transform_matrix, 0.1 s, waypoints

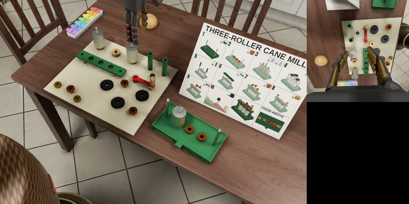R 661 356 225, 0 -1 -100, -83 -56 1, 66. Camera 356 -373 898, 26 51 -82, 90 -44 1
matrix: 0.558 -0.830 -0.003 0.661 -0.830 -0.558 -0.005 0.356 0.003 0.005 -1.000 0.225; gripper: 0.066

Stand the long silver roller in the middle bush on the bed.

matrix: 0.562 -0.827 -0.002 0.657 -0.827 -0.562 0.002 0.420 -0.002 0.001 -1.000 0.208
